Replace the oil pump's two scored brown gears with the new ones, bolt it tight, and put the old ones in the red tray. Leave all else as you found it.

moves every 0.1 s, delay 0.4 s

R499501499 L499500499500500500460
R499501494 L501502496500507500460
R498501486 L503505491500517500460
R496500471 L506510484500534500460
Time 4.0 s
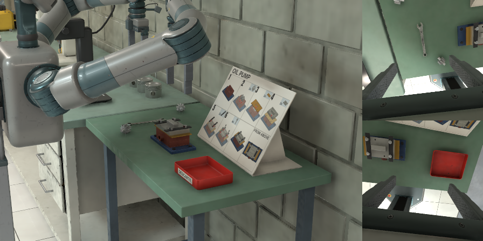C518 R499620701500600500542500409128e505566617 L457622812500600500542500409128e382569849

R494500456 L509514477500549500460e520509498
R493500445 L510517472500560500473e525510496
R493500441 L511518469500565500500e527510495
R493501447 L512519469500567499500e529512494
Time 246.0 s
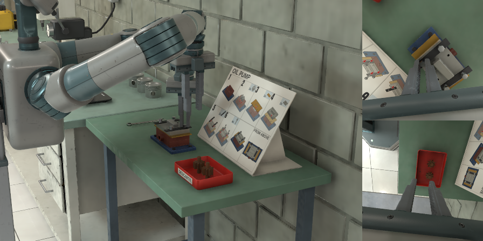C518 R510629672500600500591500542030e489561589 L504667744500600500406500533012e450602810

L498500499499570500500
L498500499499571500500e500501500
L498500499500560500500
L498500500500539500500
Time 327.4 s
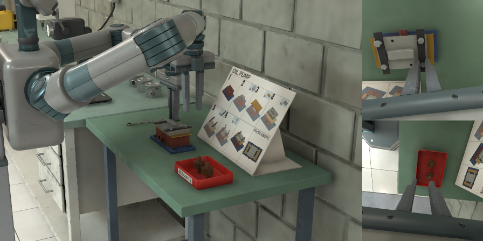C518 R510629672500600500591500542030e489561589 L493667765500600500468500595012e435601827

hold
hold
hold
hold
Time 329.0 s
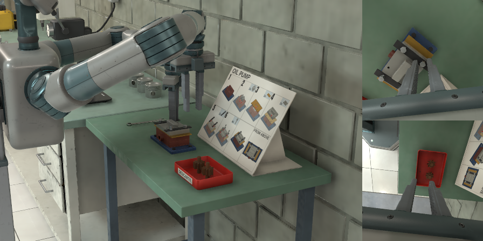C518 R509629672500600500591500542030e489561589 L493667765500600500527500596021e435602827

L499500500500427500500e500492499
L499500500500427500500
L499500500500427500500
L499501500501428500500
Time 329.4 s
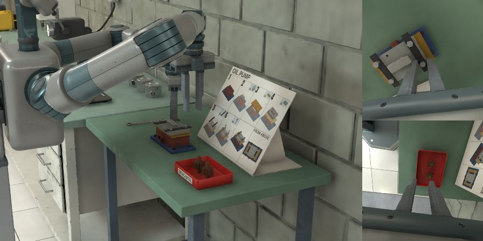C518 R510629672500600500591500542030e489561589 L493667765500600500471500596021e435601827

L499501500500428500500e501493498
L499501500500427500500
L499500500500427500500
L498501501500427500500
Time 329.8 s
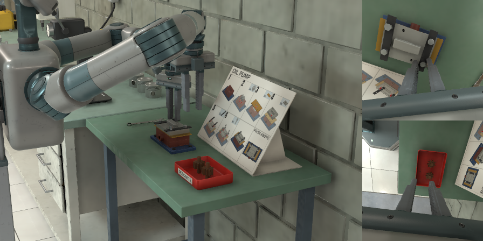C518 R509629672500600500591500542030e489561589 L493667765500600500409500541021e435599827

L499500500500428500500e500494499
L499500500500427500500
L499500500500427500500e500490498
L499501500500427500500
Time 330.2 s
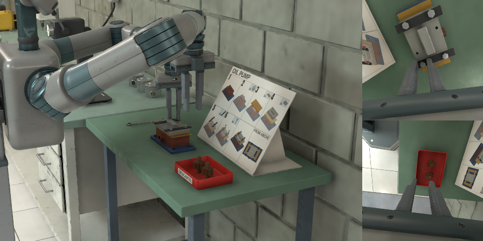C518 R509629672500600500591500542030e489561589 L493667765500600500414500449021e435597827

L499501500500428500500
L498500500500428500500e500491498
L499500500500427500500
L499500500500427500500
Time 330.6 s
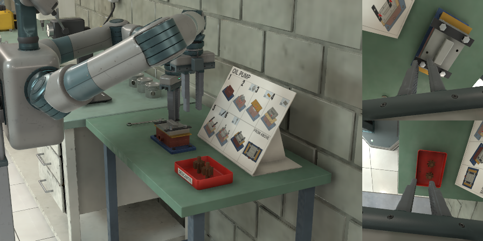C518 R509629672500600500591500542030e489561589 L493667765500600501483501402021e435594826

L499500500499427500500e499492499
L498501500500428500500
L499501500500429500500e499489498
L499500500500435500500
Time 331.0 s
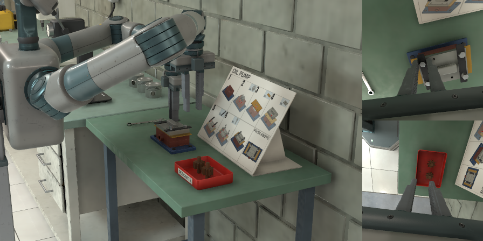C518 R509629672500600500591500542030e489561589 L493667765500600501563501422021e435592826

L499500500500446500500
L499500500500465500500
L499501500500483499479
hold
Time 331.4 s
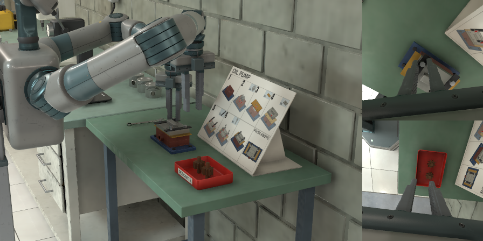C518 R509629672500600500591500542030e489561589 L493667765499600500600501494021e435588825

hold
hold
hold
hold
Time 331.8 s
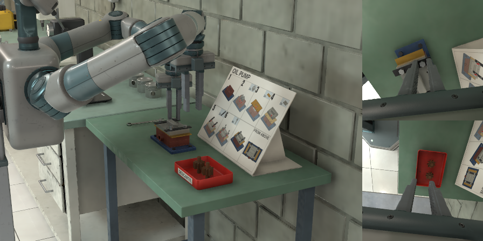C518 R509629672500600500591500542030e489561589 L493667765500600500597500525012e435587825

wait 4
L499501501500512500500
L499501501500525500500e501501499
L499501501500534500500
L499501500500499500500
hold
hold
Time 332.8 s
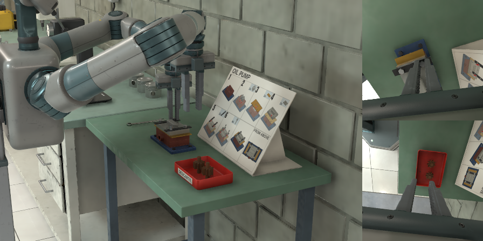C518 R509629672500600500591500542030e489561589 L493667765500600500598500519012e435588825

hold
hold
L499500500500500500510
L499500500500500500509
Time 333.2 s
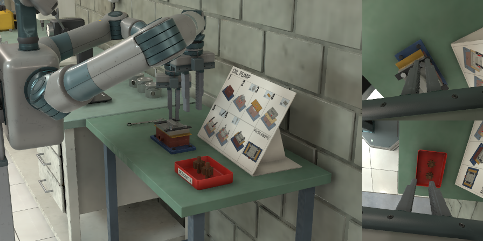C518 R509629672500600500591500542030e489561589 L493667765500600500599500514012e435588825

hold
hold
hold
hold
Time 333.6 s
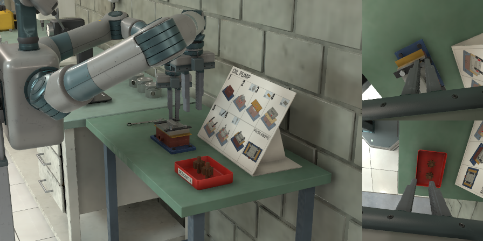C518 R509629672500600500591500542030e489561589 L493667765500600500599500515021e435588825

L499497500
L499493499500501500500
L498488491500507499500
L497487481500515499500
L496490465500528500500
L495494453500539500500
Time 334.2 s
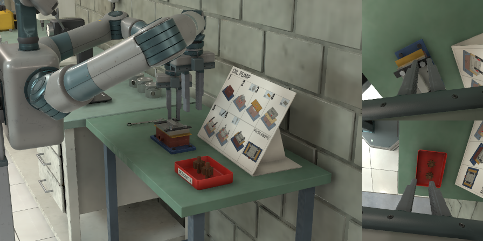C518 R510629672500600500591500542030e489561589 L493666765499600500599501515021e435587825

L495497444500546500500
L495499443499546500500
L495504455499536500500e521503473
L496510471500523500500
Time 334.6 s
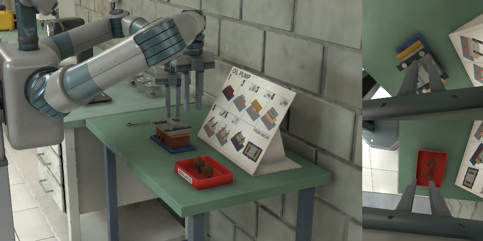C518 R509629672500600500591500542030e489561589 L492662755500600500599500488021e439586820

L497513487500511500500
L498513495
hold
hold
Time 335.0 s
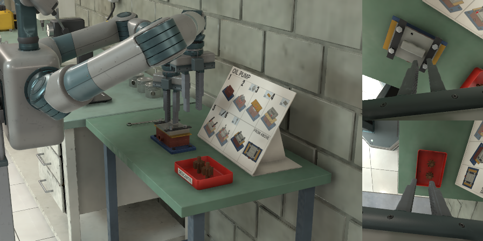C518 R510629672500600500591500542030e489561589 L491663739500600500584500446021e446587811

hold
hold
hold
L499501501500500499479
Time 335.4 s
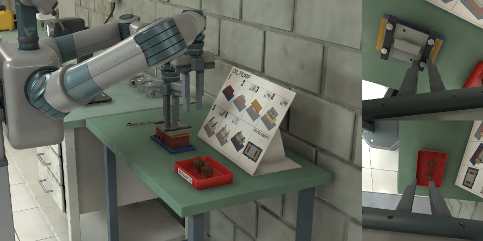C518 R509629672500600500591500542030e489561589 L491666738500600500582500443021e448589810

hold
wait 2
L499500500500504500500
L499500500500524500500
L499501500500547500500
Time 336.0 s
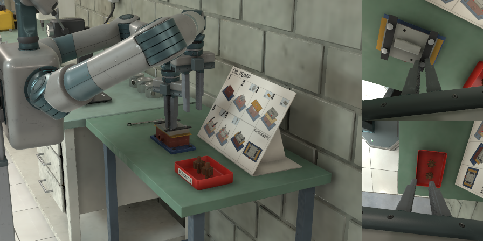C518 R509629672500600500591500542030e489561589 L491666738500600500582500443012e447589810

L499501500499564500500
L499501500499571500500e501509501
L499501500500572500500
L499501500500573500500
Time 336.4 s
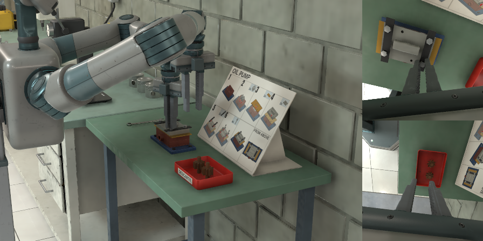C518 R510629672500600500591500542030e489561589 L491666738500600500567500426012e448590810

L499501501500573500500
L499501501500573500500
L499501501500572500500e500507502
L499501501500572500500
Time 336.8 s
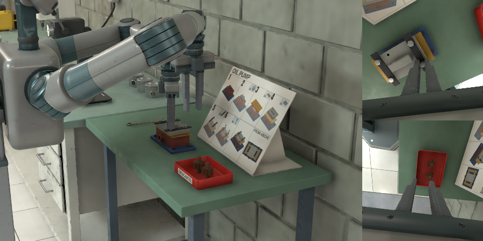C518 R509629672500600500591500542030e489561589 L491666738499600500479500402012e448593810

L499501501499572500500
L499501501499573500500
L499501501499573500500e500506501
L499501501500573499500
